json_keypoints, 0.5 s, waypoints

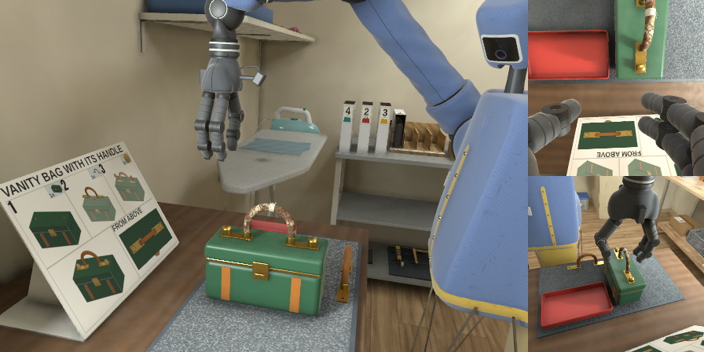R 631 312 308, 0 0 -100, 0 100 0, 67, tips 0 -52 177, 15 38 178, -15 38 178. Camera 278 1129 496, 29 -92 -27, -95 -32 5
{"arm": {"points": [631.1, 312.5, 427.8, 630.8, 269.2, 307.8, 630.8, 355.8, 307.8], "thumb": [0.0, -51.6, 176.7], "index": [15.2, 37.5, 178.1], "middle": [-15.2, 37.5, 178.1]}}

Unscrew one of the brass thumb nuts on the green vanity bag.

{"arm": {"points": [600.1, 368.1, 427.9, 602.1, 342.1, 307.9, 597.4, 394.2, 307.9], "thumb": [0.0, -28.8, 176.8], "index": [15.2, 24.3, 178.1], "middle": [-15.2, 24.3, 178.1]}}
